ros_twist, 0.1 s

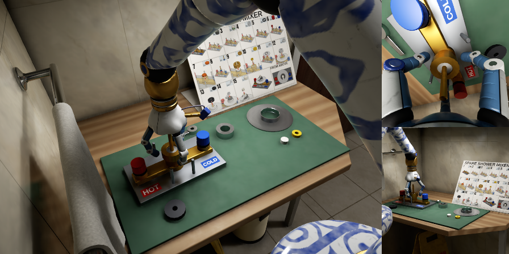R 554 127 73, 0 0 -100, -56 83 0, 67, tips 0 -42 144, 36 21 144, -36 21 144. Camera 76 300 566, 69 -34 -64, -48 -87 -6

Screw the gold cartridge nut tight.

twist: {linear: {x: 0.004, y: -0.001, z: -0.001}, angular: {x: -0.04, y: -0.01, z: 2.01}}
gripper: {position: 0.065}
thumb: {thumb_x: 0.000, thumb_y: 0.022, thumb_z: -0.030}
index: {index_x: -0.021, index_y: -0.010, index_z: -0.029}
middle: {middle_x: 0.023, middle_y: -0.012, middle_z: -0.030}
